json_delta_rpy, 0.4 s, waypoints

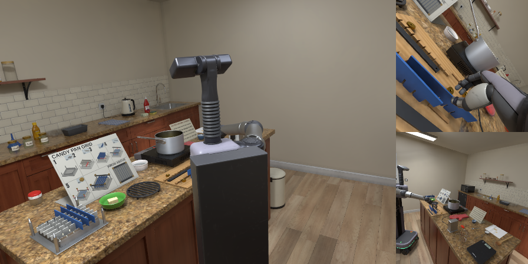R 683 -150 85, 11 9 -99, 77 63 14, 14, tips 12 26 105, 20 53 105, 5 53 105, -8 34 55. Base. Camera -860 279 657, 94 -23 -26, -26 -96 -8

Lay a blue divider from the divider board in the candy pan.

{"arm": {"position": {"x": 0.4, "y": 0.0, "z": -19.0}, "rotation": {"roll": 0.0, "pitch": -0.3, "yaw": 0.1}, "grip": 0.17, "thumb": {"thumb_x": 0.1, "thumb_y": -0.1, "thumb_z": 0.0}, "index": {"index_x": 0.0, "index_y": 0.1, "index_z": 0.0}, "middle": {"middle_x": 0.0, "middle_y": 0.1, "middle_z": 0.0}, "ring": {"ring_x": -0.1, "ring_y": -0.2, "ring_z": -0.6}}, "base": {"forward": 0.0, "left": -0.2, "turn_left": 0.0}}
